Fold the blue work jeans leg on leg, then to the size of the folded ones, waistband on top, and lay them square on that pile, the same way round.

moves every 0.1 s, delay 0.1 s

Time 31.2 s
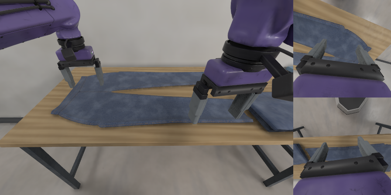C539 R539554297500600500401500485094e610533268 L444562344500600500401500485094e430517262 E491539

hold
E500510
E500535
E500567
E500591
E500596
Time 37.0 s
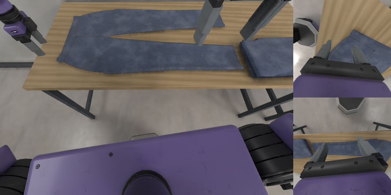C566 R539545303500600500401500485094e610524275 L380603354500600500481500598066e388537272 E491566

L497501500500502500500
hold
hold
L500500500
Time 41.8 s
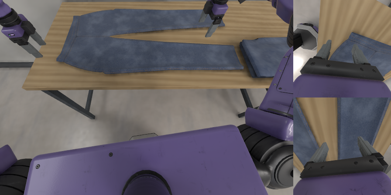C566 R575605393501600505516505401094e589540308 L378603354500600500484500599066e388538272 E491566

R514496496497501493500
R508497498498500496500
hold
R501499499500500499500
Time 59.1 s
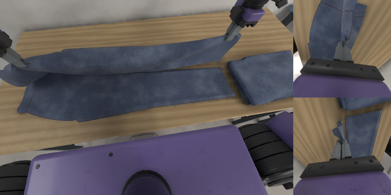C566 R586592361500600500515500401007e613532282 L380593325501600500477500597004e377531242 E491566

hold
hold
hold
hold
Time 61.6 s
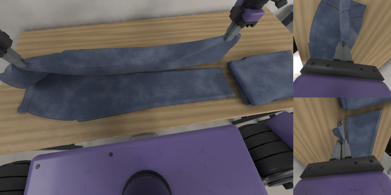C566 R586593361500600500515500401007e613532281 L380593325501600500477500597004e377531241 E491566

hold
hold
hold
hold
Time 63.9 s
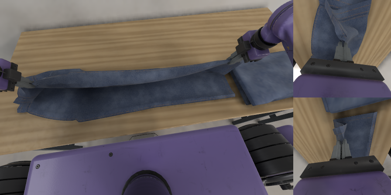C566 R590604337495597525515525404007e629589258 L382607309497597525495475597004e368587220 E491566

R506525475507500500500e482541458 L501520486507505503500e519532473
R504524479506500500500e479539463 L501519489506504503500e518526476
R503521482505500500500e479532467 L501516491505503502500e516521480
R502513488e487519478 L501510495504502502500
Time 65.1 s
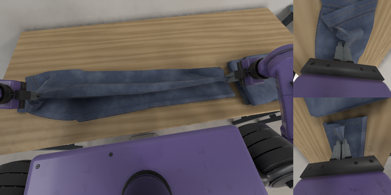C566 R592616325494593537514538408007e620609238 L383617302495593537504463593004e378604207 E491566

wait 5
R501503496499499501500 L500503497500501500500
R502508491498499503500e496502488 L500506493500502499500
R502513487497498505500e493503481 L501511490500503498500
R503516485497498506500e491504478 L501514488500504498500
R503518486497497507500e491503478 L501517489499504498500e513509486
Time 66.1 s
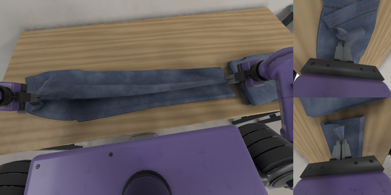C566 R592618323491593535514536408007e619609234 L383619301496593537505463593004e380606206 E491566

R503520487497497507500e493500478 L500518490499504498500e509503485
R502520489496497507500e496496480 L499518492499504498500
R502520491496498507500e498493483 L499518493499504498500
R502518493497498506500e499493487 L499516495499504498500e508504492
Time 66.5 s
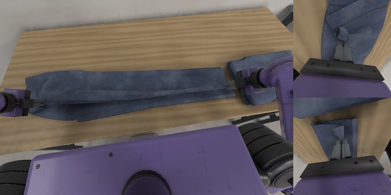C566 R593625318481593531515534407007e616609226 L383626297501593536509464593004e385609200 E491566

R502515495498499505500e500495490 L499514496499503498500e505500493
R501510497498499503500 L499509498
hold
hold
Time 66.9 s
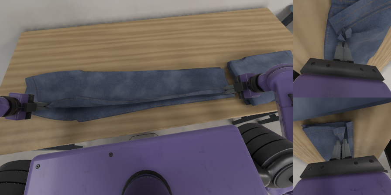C566 R593630317476593528514532406007e615608223 L383630296505593536511464593004e386610199 E491566

R501500500500500500500
hold
hold
hold
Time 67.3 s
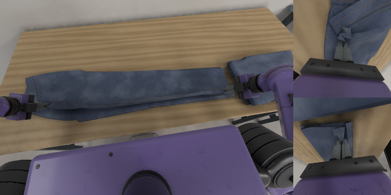C566 R593631316476593527514531406007e615608223 L383630296505593536511464593004e386610199 E491566

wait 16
L499500499500500500515
R501499500500500500504 L499500499500500500507
R501500500499500500513e505492499 L499501499499500500504
R501501499e507488498 L500501498
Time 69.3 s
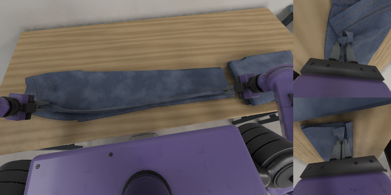C566 R594630316476593528514532406020e616608223 L383630296505593536511464593011e386610198 E491566

R500501498498500500506e508486498 L500501497498500500507
R500501496497500499500 L500501496498500500500
R500500495497500499504 L499500495498500500504
R501500493496500499500 L499500493497500500500
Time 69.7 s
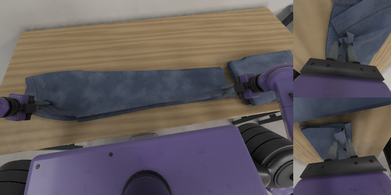C566 R594631316476594525515529405030e618604222 L383631295505594534511466593030e386609198 E491566

R501499491496500500504 L499499491497500500503
R502499488495500500500 L498499488496500499500
R502499486494500499500 L498499486496500499503
R502498485493500499500 L497499484495500499500
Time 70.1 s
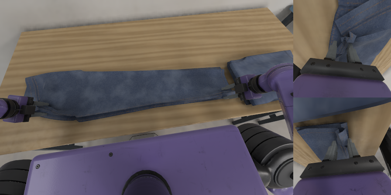C566 R594631312477595520515524404034e619601221 L383631292505595530511469595037e386607196 E491566

R502497486493500499505 L497498484494500499500
R502497489493500499500 L497497486494500499500
R501495493493500499503 L497495489494500499505
R501490496493500499500 L497490491494500499500
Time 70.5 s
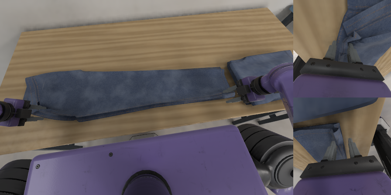C566 R595630308478597514515517403039e620598220 L382630287506597525511474596037e385605194 E491566

R500484498494500499500 L496484492494499499503
R500478498494500499500 L496477493494498499500e486480505
R500472498494500499505 L497472493494497499500
R500467499493500499500 L497467495494496498500
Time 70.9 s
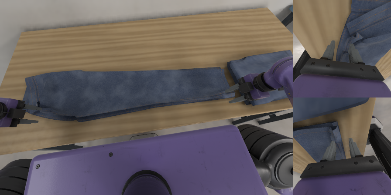C566 R595625307479598507515510402042e624592224 L381625284507598518509481598045e382599195 E491566

R500466500494500499500 L497466496494496498500
R500475500495499500500 L498475498
L499487499497499500505
L500497500499500500500
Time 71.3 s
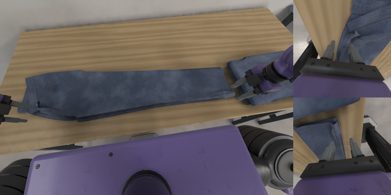C566 R595615307480598500515503401047e628583229 L380615282508599513505487599045e376590197 E491566

R500500500500500500500
hold
hold
hold
R501500503499506499500 L492502508497493501495
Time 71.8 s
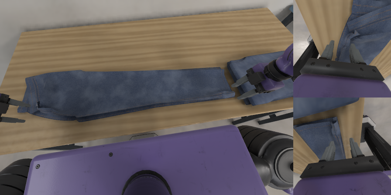C566 R595614307480598499516502401047e629583230 L380614282508599512505488599050e376589198 E491566

R501500506497511499500 L485505516495486502493
R502500509496516498500 L480508522493481502500
R502501510496517498500 L480510523494481503500
R502501510496517498500 L482511521495482503500
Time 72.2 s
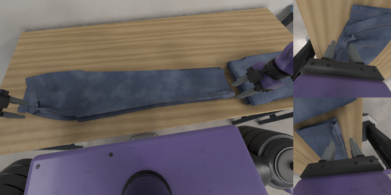C566 R595614309481598498503499400047e630580232 L375616287506600507490494599043e371584204 E491566

R502501509496517499504 L484512519496483503500
R502501509496518499500 L485514517496485503500
R502501510497518498497 L487516516497487502503
R502501511497518498500 L490516514498489502500
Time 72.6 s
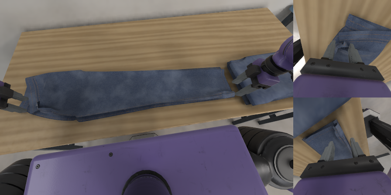C566 R596614312482598497485494401051e630578235 L370619293502600502473498596043e369580210 E491566

R502501511498518498500 L492517511499490501500
R502501511498519499500 L495520509500491501495
R503502511497519498500 L496523508500492500500
R503503511497519498500 L498524506500494500500
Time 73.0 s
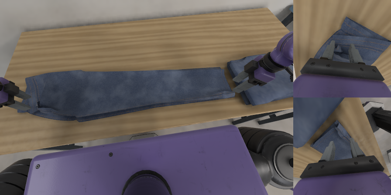C566 R597615316484599498461492408048e631575239 L367626298500600500460500592041e367577214 E491566

R502503511497519498504 L498522505500496500500
R502504511498519498500 L499517503
R503503511498519498497 L499512501
R503504512498519498500 L500507500
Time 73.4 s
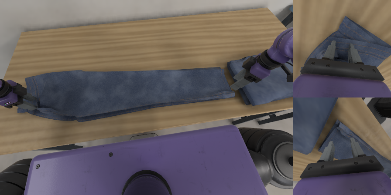C566 R598616319486599498441490420051e632574242 L366633299500600500455501590041e367576216 E491566

R502504512498519499500 L500505500
R501504513498520498500 L499504500
R501504513498520498500
R501504512498519498500 L496503499500501500500
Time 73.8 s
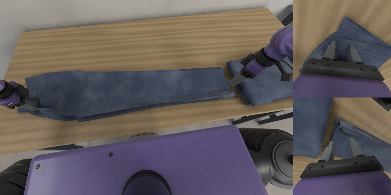C566 R598617324487599498424489436049e632572247 L366635300500600500456500590040e367576216 E491566

R502505512498519498505 L493503499500503500500
R501505511498517499500 L489503499500505500500
R500504510499516499500 L486503499500508500500
R500504509499515499500 L485503499500509500500
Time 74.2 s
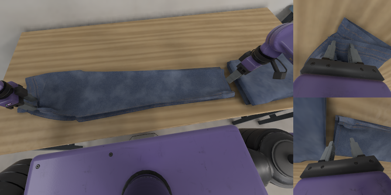C566 R599619328489599498412489454049e632571250 L364635299501600500459500591040e366576216 E491566

R500505508499514499505 L484503498500510501500
R500505507499513499497 L484503499500509501500
R500506506499512499500 L484503499500508501500
R500506506499511499500 L485503500500508500500
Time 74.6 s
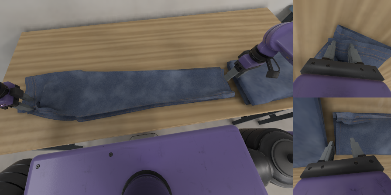C566 R599621330489599499405489470051e632571252 L359635299500600501469500595040e366576216 E491566

R500506505499510499500 L485503500500508500500
R500506505499509499500 L485503501499508501500
R500505504499508500500 L485503501499507501500
R500504503 L489503501500505501500
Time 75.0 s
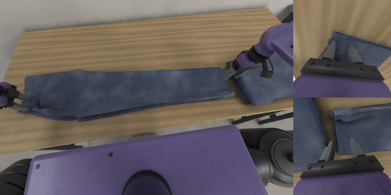C566 R599623332490600498402490482051e632571254 L355635299501600500478500598040e366576217 E491566

R499501501500502500500
R499500500
hold
hold
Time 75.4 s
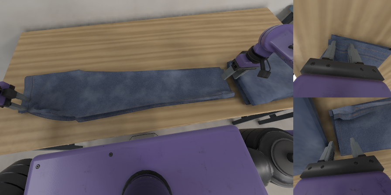C566 R600624332490599499402490485051e632571254 L353635300501600501481499598040e366576217 E491566

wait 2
R498499501
R497499501
hold
R498499500
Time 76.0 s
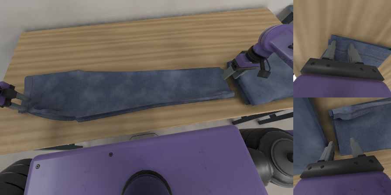C566 R599624333490599499402490485051e632571254 L353635300500600501481499598041e366576217 E491566

hold
hold
R498500500500500500503 L495503499499502501500
R498502501500500501505 L492503499
R497503501 L491503499500503500500
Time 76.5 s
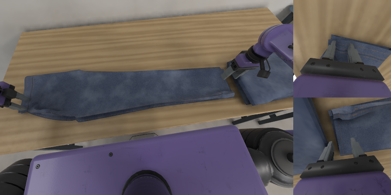C566 R599624333490599499402490484056e632571254 L353635300500600500483500599041e366576217 E491566

R498504501 L492502500500502500500
R497503500500500501500 L493499500
R497503500 L494495500500500501504
R498504500499500501500 L496488500500499501500
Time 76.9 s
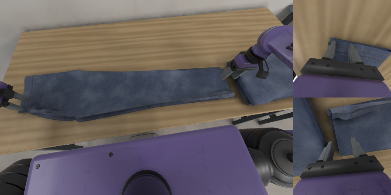C566 R599625333488599499402488485056e632571254 L351634299500600500484500599044e366575217 E491566

R499504500499500501505 L498481500500498501500
R500505500 L499478501500497500497
R500504500 L499480501500495500500
R500504500500500501497 L500483503500491499500
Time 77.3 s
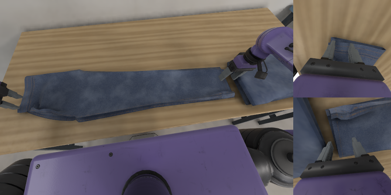C566 R598627333488599498402487485061e632571254 L350628300500600500482500598042e366575217 E491566

R499504500 L500485505500486499504
R500505500 L500486507500481498500
R500505500 L500487508500478498500
R500505500500500501500 L500490508500477497500
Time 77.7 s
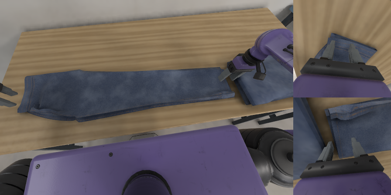C566 R598628333487599498402487485058e632571254 L350623302502600501462500593046e366573219 E491566

R499505500 L500492508500478497503
R500505499 L500495508499478497500
R500505499 L500496508499479498500
R500505500 L500497508499479498500
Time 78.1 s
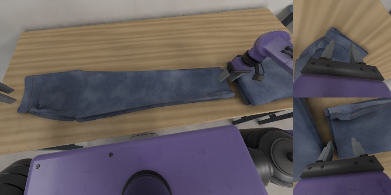C566 R598630332486599497402486485058e632571254 L350620304505600501439502579049e366571222 E491566

R500505500 L500497508499480498503
R500504500 L500498508499480498500
R500504500 L500499507499480498500
R500504500500500501500 L501499507499479498500
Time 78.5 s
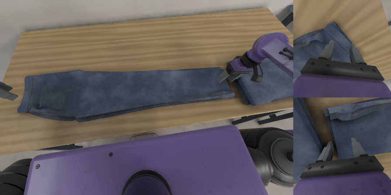C566 R598631332486599498402486485058e632571254 L350620307507600501422505563052e365569225 E491566

R500504500 L501499507499479498500
R500504500 L501499508499480498500
R500504500 L501499507499481498504
R500503500 L500499506499481498500
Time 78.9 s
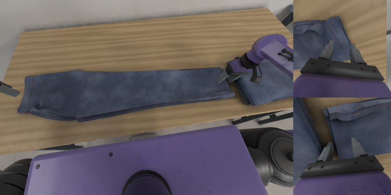C566 R598633333485599498402485485058e632571254 L351619310509600502410508542052e365568227 E491566

R500503500 L500500506498481498505
R500503500 L500500506498481498500
R500503500 L501501506498482498500
R500503500 L500502506499482498500
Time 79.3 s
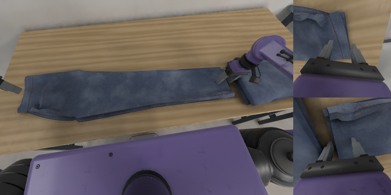C566 R598634333485599497402485485058e632571254 L351619312511599502403511520057e365566229 E491566

R500502500 L500503506499483498500
R500503500 L500504505498483498500
R500503500 L500504505498483498504
R500503500 L501504505498483498500
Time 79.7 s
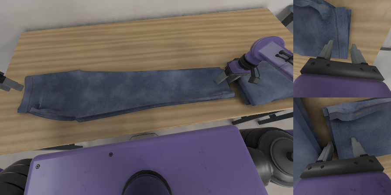C566 R598635333485599498402485485058e632571255 L351621314513599502401513500060e365565232 E491566

R500503500 L500504505498484498500
L500503503499489498500
R500503500500500500500
hold
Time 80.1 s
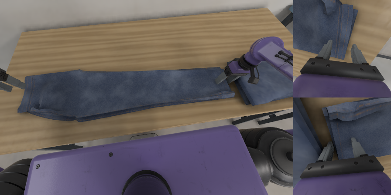C566 R598635333486599498402485485058e632571255 L351622315515599502402515485061e366565233 E491566

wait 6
L501499501
hold
hold
R499502499500500500493 L501500501
R498502499500500499490
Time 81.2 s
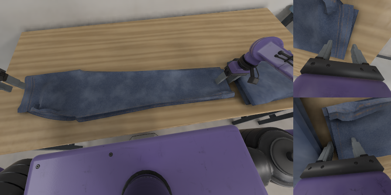C566 R598635333486599498402486485058e632571255 L351622315515599503402516485061e366565233 E491566

R496502499500500500500
R496501499500500501490
R495501499500500502490
R496501499500500502497
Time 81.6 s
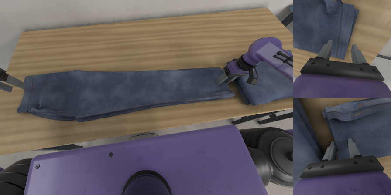C566 R597635332486599498402486485038e632571255 L351622315515599503402515485061e365565233 E491566

R496501499499500502500
R496501499499500503492
R495501500499500503500
R495501500500500504494
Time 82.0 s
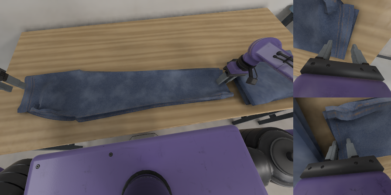C566 R596635332484599497403484485029e632571255 L351622315515599503402515485061e365565233 E491566

R495501500500500504500
R496501499500500504494
R496501499499500505500
R496501499499500506493
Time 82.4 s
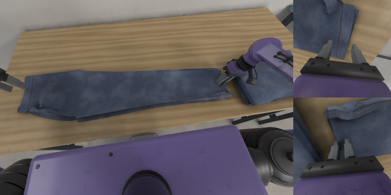C566 R595635332480598497403480485019e632571254 L351622315515599503402515485061e365565233 E491566

R496501500499500507500
R496501500499500507500
R497501500499500506500
hold
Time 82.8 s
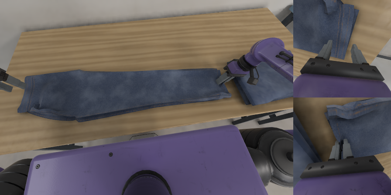C566 R594635332474596496405474485013e632572254 L351622315515599503402515485061e365565233 E491566

hold
R498501500500500500494
hold
hold
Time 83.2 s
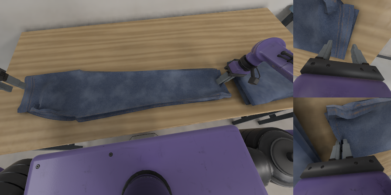C566 R594635332471596496406471485008e632572254 L351622315515599503402515485061e365565233 E491566

hold
hold
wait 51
R499500500500500501500
R498496500500500502500
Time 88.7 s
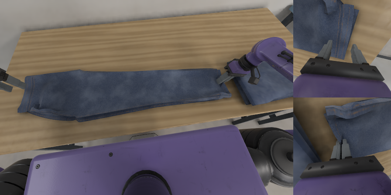C566 R593635332471596496406471485007e632572254 L351622315515599503402515485061e365565233 E491566

R497491500499500502500
R497487499499500502500
R495481499500500502490
R492477499
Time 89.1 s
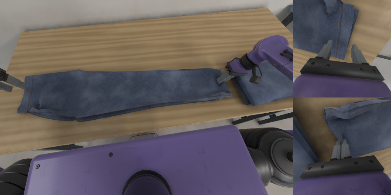C566 R592631332469595495406469485005e632571253 L351622315515599503402515485061e365565233 E491566

R486472498500500501500
R480469497
R475467496
R472467496500500499500
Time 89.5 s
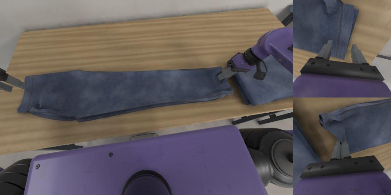C566 R589623331468595496406468486005e632571254 L351622315515599503402515485061e365565233 E491566

R471468496500500498500
R470469496500500497500
R472472496500500496500
R476477496500500496500
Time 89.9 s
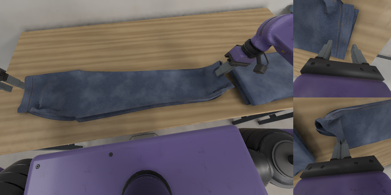C566 R578611329471596496406471486005e632570258 L351622315515599503402515485061e365565233 E491566

R484485497
hold
hold
hold
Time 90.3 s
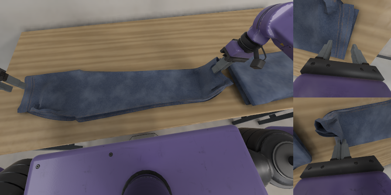C566 R573606328474596496405474485005e631569261 L351622315515599503402515485061e365565233 E491566

R500500500
hold
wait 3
R495494499500500499500
R489488498501500497500
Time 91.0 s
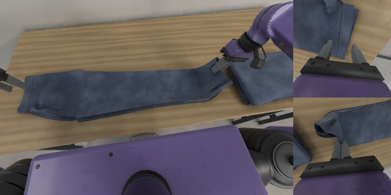C566 R573606328474596496405473486005e631569261 L351622315515599503402515485061e365565233 E491566

R482483497501500496500
R479481497501500495500
R475480496501500494500
R473480496501499493500
